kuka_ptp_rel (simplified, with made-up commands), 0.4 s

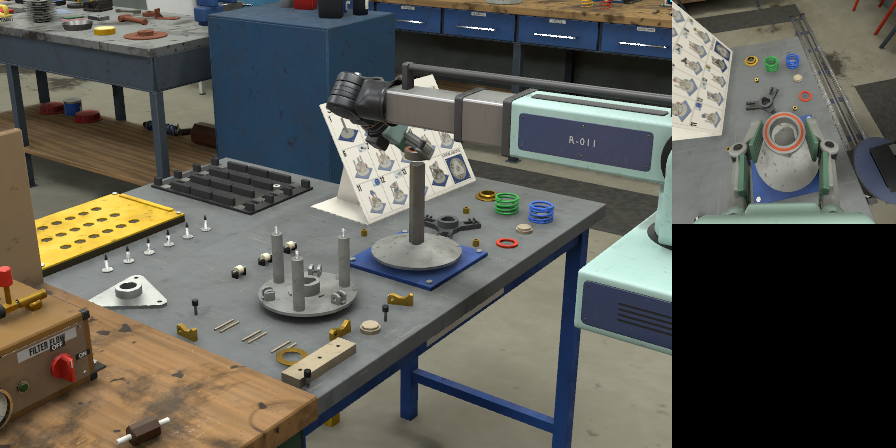R joints -1 90 74 128 -51 -98 -83, 681 -170 247, -13 -78 -62, -98 17 -1, 51. Torso joints 701. Base. Camera -334 1342 795, 59 -72 -36, -78 -62 -2

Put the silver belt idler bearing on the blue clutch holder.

PTP_REL {A1 -0.07, A2 -0.86, A3 0.0, A4 -0.1, A5 0.10, A6 0.48, A7 0.73}
GRIP(39.0)
